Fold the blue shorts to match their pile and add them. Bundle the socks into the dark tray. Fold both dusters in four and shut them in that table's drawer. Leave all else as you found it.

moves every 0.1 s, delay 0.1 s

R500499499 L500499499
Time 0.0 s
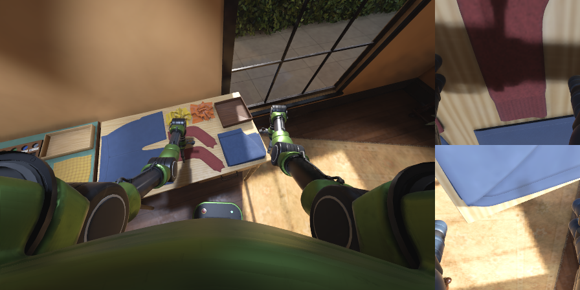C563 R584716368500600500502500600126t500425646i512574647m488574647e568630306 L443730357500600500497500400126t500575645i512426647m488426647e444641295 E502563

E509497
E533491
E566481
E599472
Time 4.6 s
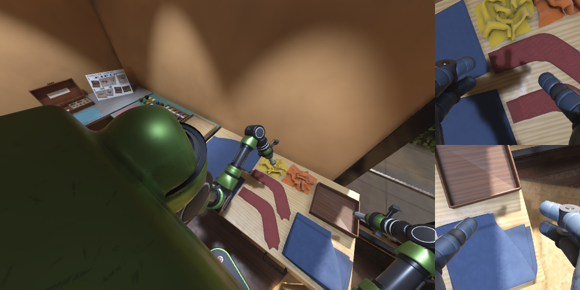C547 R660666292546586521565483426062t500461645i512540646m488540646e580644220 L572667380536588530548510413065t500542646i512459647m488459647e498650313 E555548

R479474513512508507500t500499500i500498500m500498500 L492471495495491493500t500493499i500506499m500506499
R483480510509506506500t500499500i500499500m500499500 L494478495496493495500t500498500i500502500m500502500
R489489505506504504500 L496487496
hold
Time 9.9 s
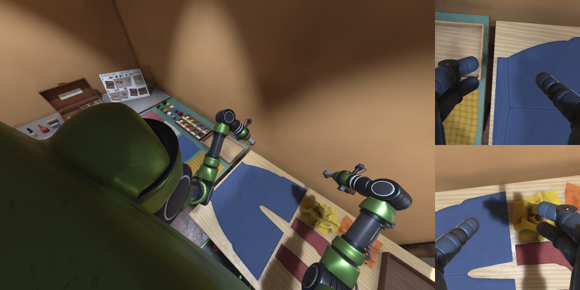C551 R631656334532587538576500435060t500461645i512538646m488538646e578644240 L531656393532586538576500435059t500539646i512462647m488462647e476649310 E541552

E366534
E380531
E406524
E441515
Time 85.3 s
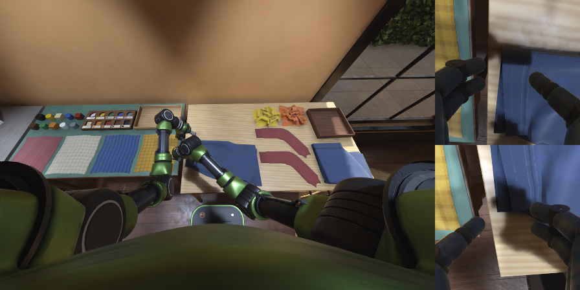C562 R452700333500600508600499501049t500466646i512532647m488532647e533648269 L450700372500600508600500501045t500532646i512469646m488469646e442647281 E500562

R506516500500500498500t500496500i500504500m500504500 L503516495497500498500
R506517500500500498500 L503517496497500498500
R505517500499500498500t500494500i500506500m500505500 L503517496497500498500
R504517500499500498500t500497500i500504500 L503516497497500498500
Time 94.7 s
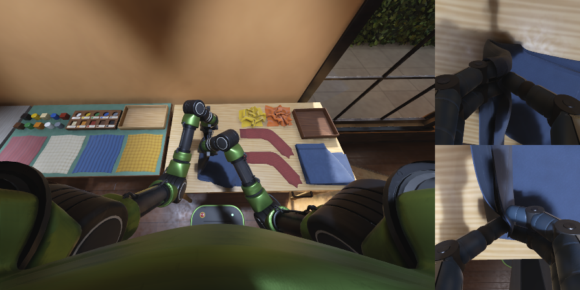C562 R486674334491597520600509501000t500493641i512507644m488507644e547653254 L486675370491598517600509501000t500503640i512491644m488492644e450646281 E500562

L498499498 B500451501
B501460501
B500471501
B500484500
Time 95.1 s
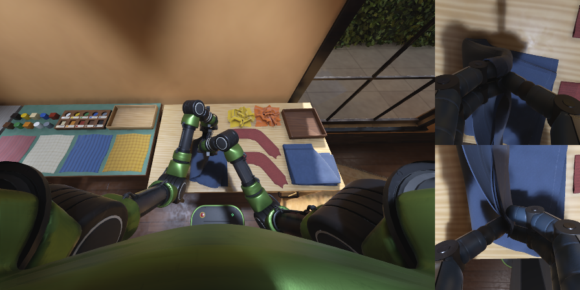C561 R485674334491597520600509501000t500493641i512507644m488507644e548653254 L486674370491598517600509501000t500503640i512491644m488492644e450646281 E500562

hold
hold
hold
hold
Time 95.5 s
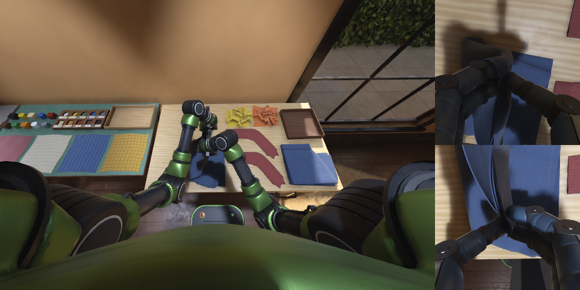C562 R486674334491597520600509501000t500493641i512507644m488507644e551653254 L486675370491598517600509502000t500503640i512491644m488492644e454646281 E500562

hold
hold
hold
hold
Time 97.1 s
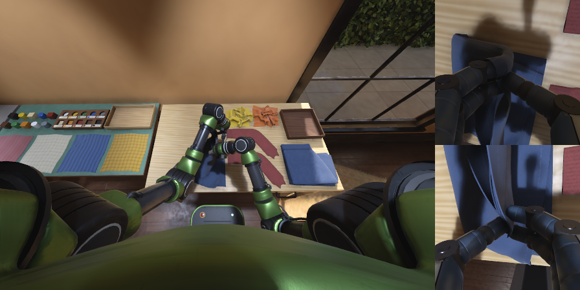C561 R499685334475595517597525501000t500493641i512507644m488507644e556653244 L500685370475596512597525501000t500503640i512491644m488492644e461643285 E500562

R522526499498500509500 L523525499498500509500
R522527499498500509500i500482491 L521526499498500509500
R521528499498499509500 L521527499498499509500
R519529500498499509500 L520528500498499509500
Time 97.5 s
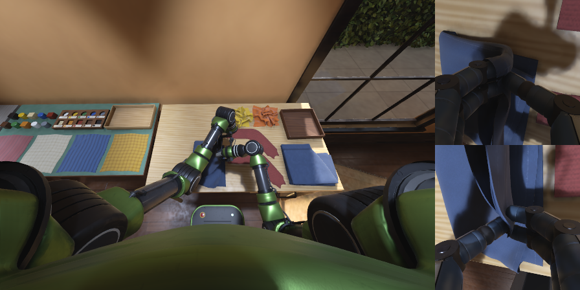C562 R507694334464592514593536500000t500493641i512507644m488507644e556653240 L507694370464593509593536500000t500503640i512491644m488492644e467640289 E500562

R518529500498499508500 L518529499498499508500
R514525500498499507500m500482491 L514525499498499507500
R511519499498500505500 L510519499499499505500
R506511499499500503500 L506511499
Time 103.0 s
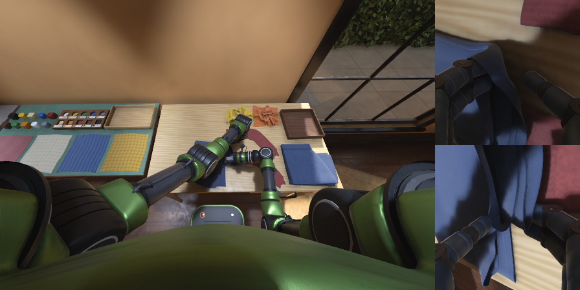C562 R518710333448585510585553500034t500474646i512525647m488525647e554653244 L519710370447585505585553500034t500527646i512475647m488475647e484624301 E500562

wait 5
R499499499
hold
hold
R503498499t500499500i500501500m500501500 L503498499t500501500i500499500m500499500
R507497499500500498500t500497500i500503500m500503500 L507497499500500498500t500503500i500496500m500496500
R512496499500500497500 L512495499501500497500
R515494499500500495500t500497500m500503500 L514494499501500495500
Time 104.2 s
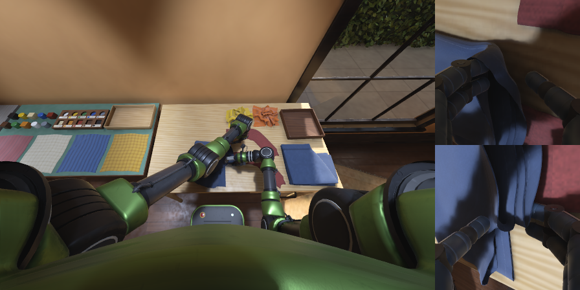C562 R520709333448585510585552500038t500472646i512527647m488527647e554653243 L520709370448585505585552500038t500528646i512473647m488473647e485624302 E500562

R515493499500500494500t500496500i500503500m500504500 L514492499501500494500t500503500i500497500m500497500
R513491499501500494500 L511491498500500494500t500503500i500497500m500497500
R510489498501500492500t500496500i500504500m500504500 L509489498500501492500t500504500i500496500m500496500
R508487497501500491500 L507487498501501491500
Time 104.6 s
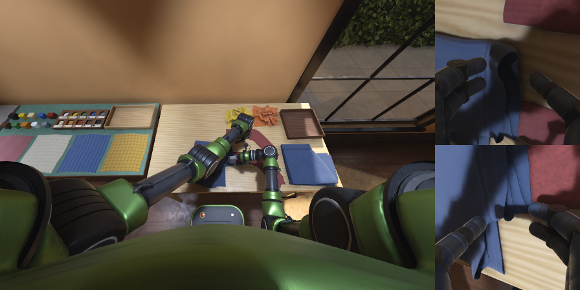C562 R525707333454588511589546500046t500468646i512530647m488531647e554653243 L525707370454589505589546501045t500532646i512470647m488469647e485624301 E500562

R506485495501500490500t500496500i500504500m500504500 L506485497501501490500t500504500i500496500m500496500
R505483493501500490500 L505482496502501490500
R504481491502501490500t500496500i500504500m500504500 L503481495502500490500t500504500i500496500m500496500
R502480491502501490500m500503500 L502480495501500490500i500496500
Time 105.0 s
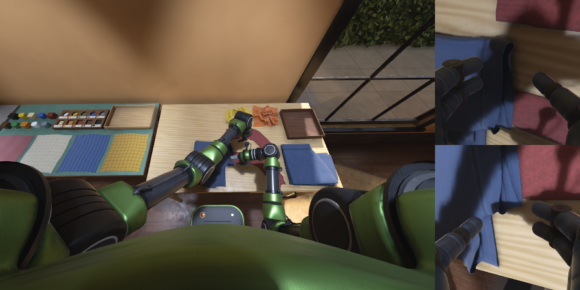C562 R528702332464593512593536500053t500464646i512534647m488534647e554653240 L528702369465593507593535500053t500535646i512466647m488466647e481630297 E500562

R501482491501501492500t500497500i500504500m500503500 L500482496501500492500t500503500m500497500
R500485493501500494500 L500485497501501494500
R499491495500500496500 L499491497m500498500
Rm500501500 L499495498500500498500i500499500
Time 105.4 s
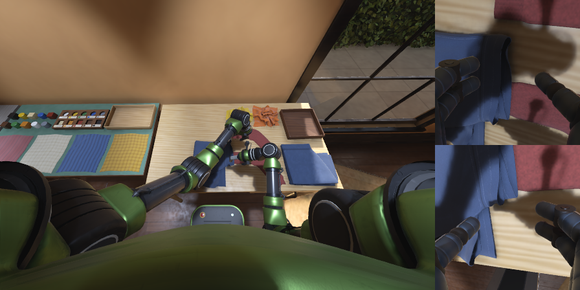C561 R529696330473595514596527500059t500461646i512537647m488537647e554652236 L529696369473596509596527500058t500538646i512463647m488463647e477634293 E500562

R499498499
hold
hold
R491497497500500498500m500501500 L491497499500500498500t500501499i500499500
R481494495500500496500t500498500i500502500m500502500 L482494498500500497500t500502499i500498500m500498500
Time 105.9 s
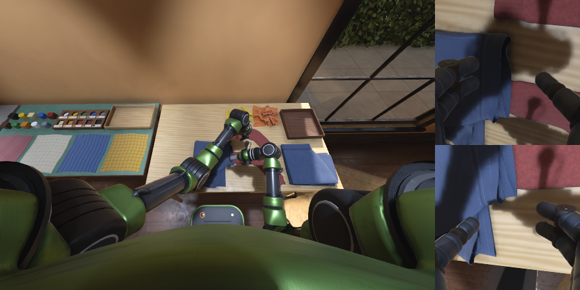C561 R529696329474596514597526500060t500461646i512538647m488537647e554652236 L529696368475596509597526500059t500539646i512462647m488462647e476635292 E500562

R468492492500499494500 L468491497500500494500
R458490491499499492500t500497499i500503499m500503500 L458490496500500492500t500503500i500497500m500497500
R452490490499500491500 L452491496500500490500
R450490490499500491500t500497500i500502500m500503500 L450492496500500490500t500503500i500497500m500497500
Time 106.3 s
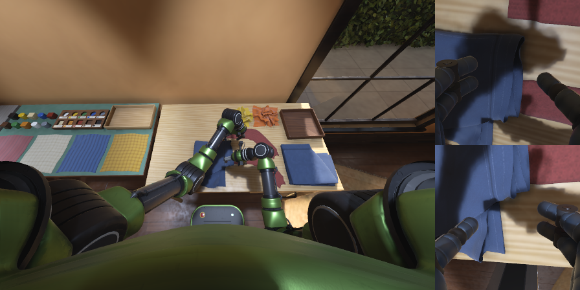C561 R520694327481597513598519501063t500459646i512540647m488539647e556652235 L520693368480598509598520500063t500541645i512461647m488461647e469640289 E500562

R450493489499500491500t500498500i500502500 L450494496500500490500m500498500
R450494489499500491500t500498500i500502500m500502500 L450495496500500491500t500502500i500498500m500498500
R451496489499500491500 L451497495500500491500
R451497489499500492500 L451498495499500492500
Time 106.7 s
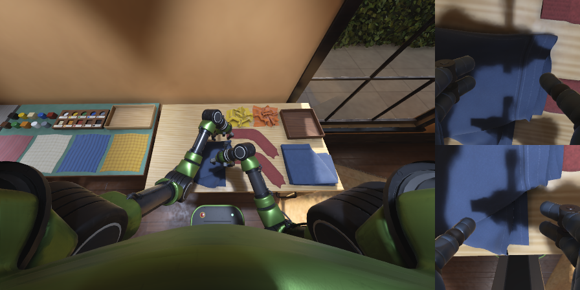C561 R504691324492599511600508500068t500457645i512542647m488542647e558653239 L504691367493599509600507500068t500543645i512458647m488458647e458645282 E500562

R451500489498500495500m500501500 L451500495
R451502489497500498500 L451502496498500497500
R452505489497500500500 L452505496498500499500
R453507489497499500500 L453508496497500500500
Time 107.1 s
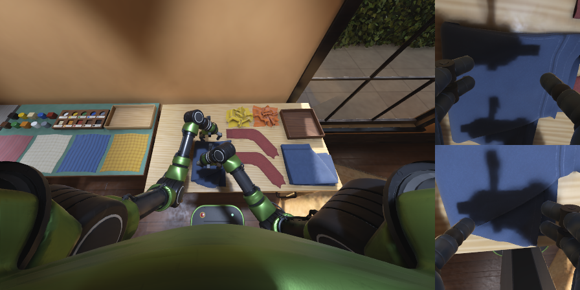C561 R487691321500600509600500500069t500456645i512543647m488542647e555653248 L487691365500600508600500500069t500544645i512458646m488458647e451648277 E500562

R453510489497500500500 L453510495
R454511490497500501500 L454512495497500501500
R461511491497500501500 L461511496
R470509493 L470509496
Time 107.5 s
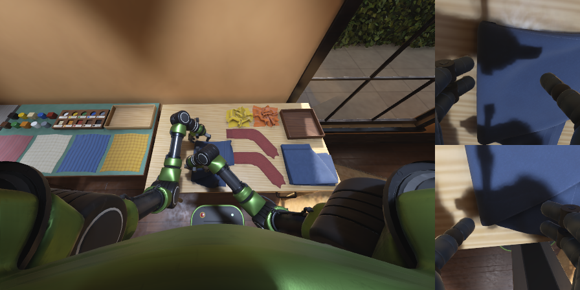C561 R471694317501600506600499500070t500456645i512543647m488543647e548652254 L471694364501600505600499500069t500544645i512458646m488458647e447649275 E500562

R482505495 L482505497
L492502498
hold
hold
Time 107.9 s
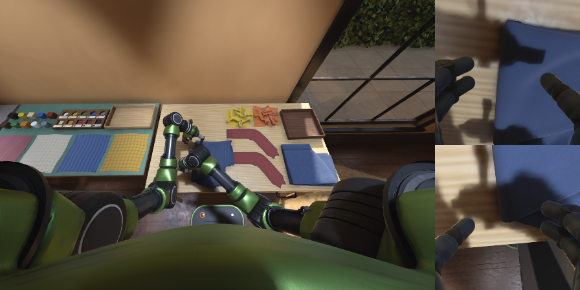C562 R463697315501600504600499500070t500456645i512543647m488543647e545652257 L463697363501600504600499500069t500544645i512458646m488458647e445649275 E500562

hold
hold
hold
R501500499 L502499499
R502500499
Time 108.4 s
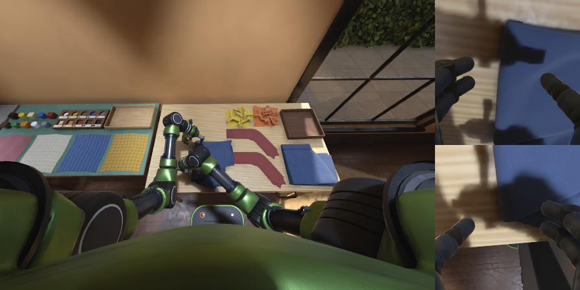C561 R463697315500600504600500500070t500456645i512543647m488543647e545652257 L463697363500600504600500500069t500544645i512458646m488458647e445649275 E500562

hold
hold
hold
R501502500500500499500 L501503500499500499500
R502506502500500498500t500501500m500499500 L502506501499500498500t500499500
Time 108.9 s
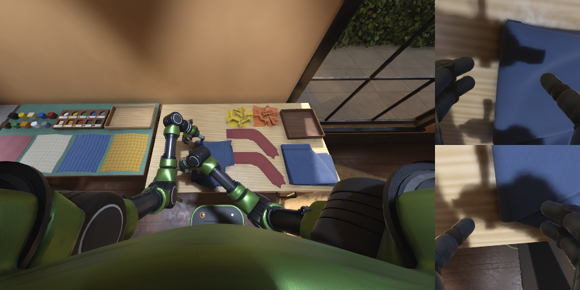C561 R463697315500600504600500500070t500456645i512543647m488543647e545652257 L463697363500600504600500500069t500544645i512458646m488458647e445649275 E500562

R503511503500500496500 L503510502499500497500
R504514504500500495500i500499500 L504514503499500496500i500501500m500501500
R504516504500500495500 L504516503499500496500
R504517503500500495500t500501500 L504517502499500495500t500499500
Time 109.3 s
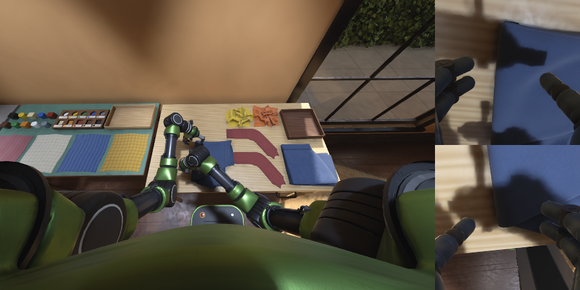C561 R464700317504600504600496500069t500457645i512543647m488542647e544652258 L464700364503600502600497500068t500543645i512458646m488458647e445648276 E500562

R503518502500500495500t500505500i500497500m500497500 L503517501499500495500i500501500m500501500
R502518501500500494500t500501500i500499500m500499500 L502517500499500495500
R501518500 L501517500499500497500
R501517500500500497500 L501518500
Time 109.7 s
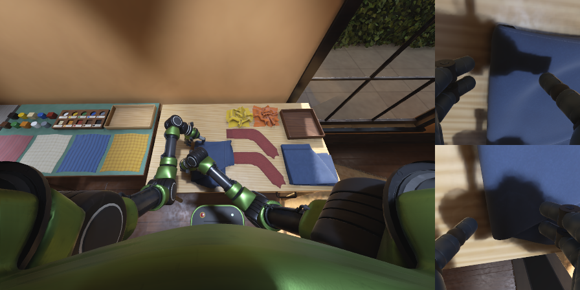C561 R465706318510599503599490500064t500460645i512541647m488541647e542651259 L465706365509600501600491500067t500543645i512458647m488458647e444648278 E500562

R501518500 L501518500
R501517500 L501517499
R501515499 L501514499
R501511499 L500511499
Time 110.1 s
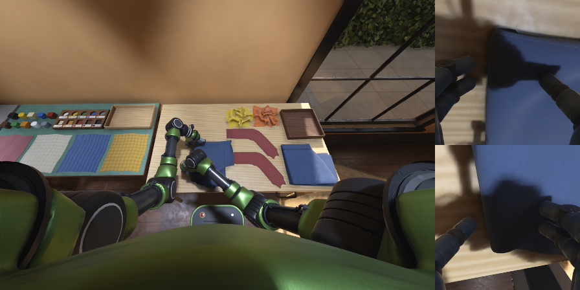C562 R465713318513599503599487500066t500458645i512541647m488541647e541651260 L465713365510599500599490500067t500542645i512459647m488459647e444647279 E500562

L500506499
R500503499 L500503499
hold
hold
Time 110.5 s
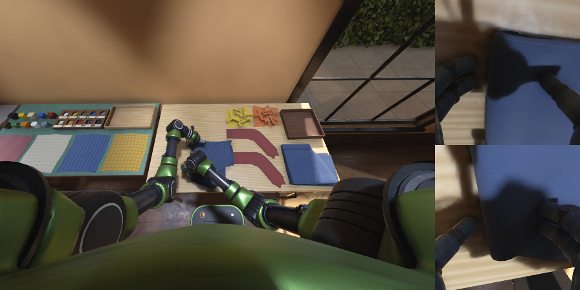C561 R465716318513599503599487500066t500458645i512541647m488541647e541651260 L465716365510599500599490500067t500542645i512459647m488459647e444647280 E500562

hold
R502500499t500503500i500498500m500498500 L501499499t500497500i500502500m500502500
Rt500510499i500493499m500493499 L502499499t500489499i500508499m500508499
R503500499t500521496i500484498m500484498 L503500499500500499500t500498500i500502500m500502500
Rt500524495i500481497m500481497 L503500499t500488498i500510499m500510499
R502499499500500499500t500523493i500480496m500480496 Lt500499501i500503501m500503501
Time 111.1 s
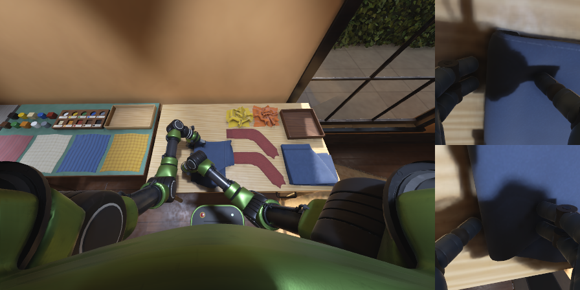C561 R466716318513599503599487500051t500467644i512535646m488535646e541651260 L465716365511599500599489500056t500537645i512463646m488463646e444647280 E500562

R502499499t500513497i500487498m500487498 L502499499t500492500i500506500m500506500
R502500499t500501501i500496500m500496500 L502499499t500500501i500501500m500501500
R503500499500500499500t500489504i500505502m500505502 L503500499t500492499i500506499m500506499
Rt500483506i500510503m500510503 L503500499t500483495i500514497m500514497
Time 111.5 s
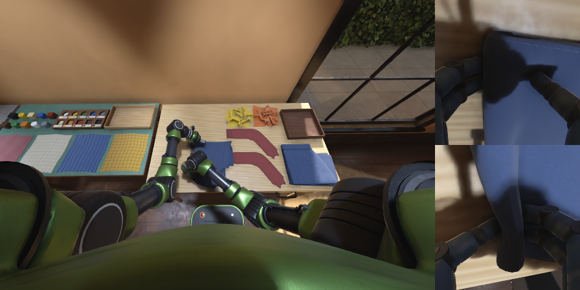C561 R466716318514599503599486500016t500486640i512519644m488519644e541651260 L466716365511599500599489500047t500532645i512468646m488468646e444647280 E500562

R503500499t500487504i500508502m500508502 L503500499500500499500t500473491i500521495m500521495
R503500499500500499500t500492503i500506502m500506502 Lt500472488i500523493m500523493
Rt500499501i500502501m500502501 L502499499t500483494i500515496m500515496
R503500500501500499500t500509498i500494499m500494499 L502499499t500495501i500507500m500507500
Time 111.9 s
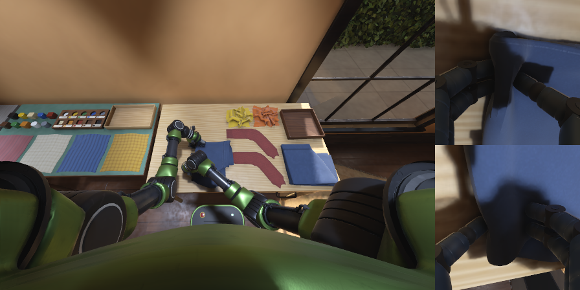C561 R467716318515599503599485500040t500471645i512527646m488527646e541651260 L467716365512599500599488500008t500510638i512485642m488485642e444647280 E500562

R503500500501500499500t500520493i500486496m500485496 L503499499500500499500t500500503i500503502m500502502
R503500499500500498500t500530487i500477492m500477492 Lt500503503i500500502m500499502
Rt500529486i500476491m500476491 L503500499500500499500t500508504i500496502m500495502
R502500499t500519491i500482494m500482494 L503501499500500499500t500511504i500493502m500492502
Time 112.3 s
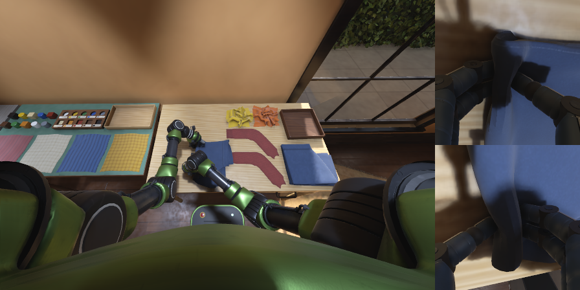C561 R468716318516599504599484500013t500487640i512517643m488517644e541651260 L467716365513599500599487500007t500510641i512487644m488487644e444647280 E500562

R502500499t500511497i500488497m500487497 Lt500509504i500495502m500495502
R503500499t500510497m500489497 L503500499500500499500t500507503
R503500499t500513495i500487496m500486495 L503499499500500499500t500501502i500502501m500502501
R503500499t500514494 L503500499500500498500t500491497i500508498m500507498
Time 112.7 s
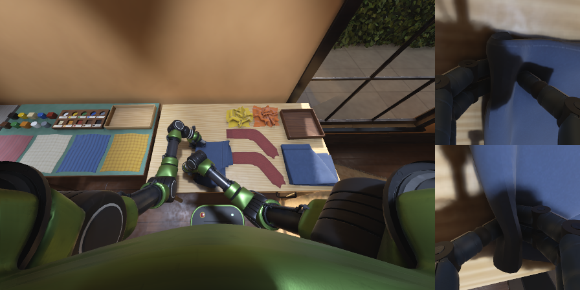C561 R468716318517598503598483500005t500491640i512512643m488512644e541651260 L468716365514599500599486500022t500519645i512481646m488480646e444647280 E500562

R503501499t500517492i500484494m500484493 Lt500478491i500517494m500516494
R503501499t500520490i500482492m500481492 L502500500t500469483i500525489m500525489
R503501499t500520489i500481492 L502499500t500474485i500522490m500522490
R503501499 L503499499i500521490m500520491
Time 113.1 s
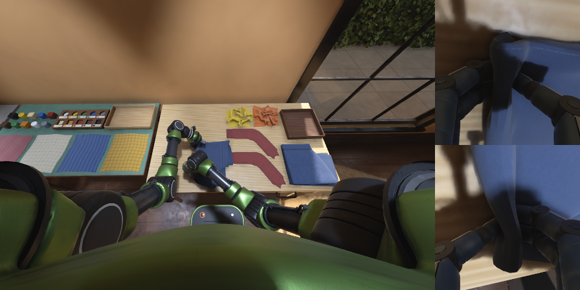C561 R469716318517598503598483500004t500491640i512512644m488512644e541651260 L469716365516599500599484500004t500509642i512488645m488488644e444647280 E500562

R503501499t500521489m500480491
R503501499 L503500499
R503501499i500481491
R504501498t500521488i500480491
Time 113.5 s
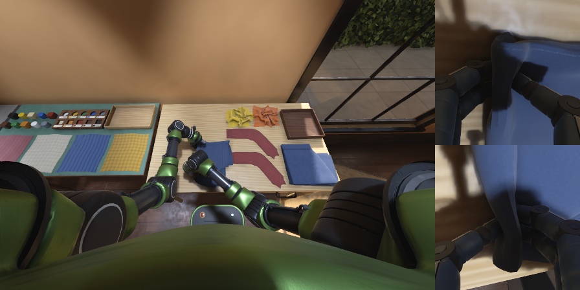C561 R469716318517598503598483500004t500491641i512511644m488512644e542651260 L469716365516599500599484500003t500508642i512489644m488489644e444647280 E500562

Rm500479490 L502500499
hold
L502499499
hold
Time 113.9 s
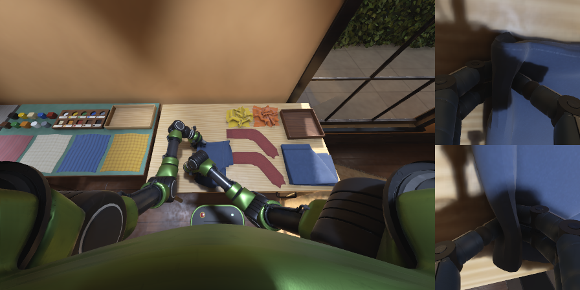C561 R470715318517598503599483500003t500491641i512511644m488512645e542651259 L470716365516599500599484500003t500508642i512489644m488489644e445647280 E500562

hold
hold
R502495499500500502500 L501493499501500502500
R503488499501500505500 L502486499501500505500
R504477499501500509500 L504475499502500508500
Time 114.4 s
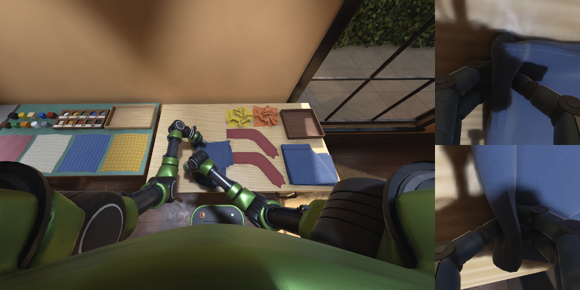C562 R470715318516599503599484500003t500491641i512511644m488512645e543651259 L470715365515599500599485500002t500508642i512489644m488489644e445647280 E500562

R505468499502500512500 L504467499503500511500
R505463499502500512500t500522488 L505462499504500510500
R505461498503500509500 L506461499504500508500
R506461499504500505500 L506462499504500505500
